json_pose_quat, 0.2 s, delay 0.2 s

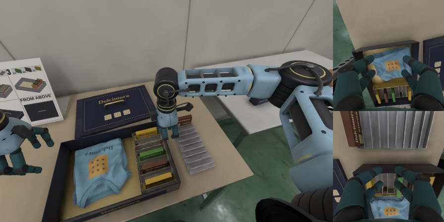R 424 -116 113, -1 0 -100, -100 0 1, 25, tips 18 -21 131, 19 21 131, -19 21 131, -19 -20 131. L 403 263 191, 1 0 -100, 99 -17 1, 59, tips 18 38 131, 19 -38 131, -19 -38 131, -19 38 131. Base. Head -17 46. Camera 130 -24 553, 66 -21 -72, -30 -95 0
{"right": {"position": [0.424, -0.116, 0.113], "rotation": [0.003, 0.708, -0.706, -0.005], "gripper": 0.025, "thumb": [0.018, -0.021, 0.131], "index": [0.019, 0.021, 0.131], "middle": [-0.019, 0.021, 0.131], "ring": [-0.019, -0.020, 0.131]}, "left": {"position": [0.403, 0.263, 0.191], "rotation": [0.003, 0.764, 0.645, 0.001], "gripper": 0.059, "thumb": [0.018, 0.038, 0.131], "index": [0.019, -0.038, 0.131], "middle": [-0.019, -0.038, 0.131], "ring": [-0.019, 0.038, 0.131]}, "base": [0.000, 0.000, 0.000], "head": [-0.303, 0.805]}

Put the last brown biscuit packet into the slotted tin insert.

{"right": {"position": [0.501, -0.174, 0.110], "rotation": [0.000, 0.705, -0.709, 0.002], "thumb": [0.018, -0.020, 0.130], "index": [0.019, 0.020, 0.131], "middle": [-0.019, 0.020, 0.131]}, "left": {"position": [0.403, 0.264, 0.191], "gripper": 0.060}}
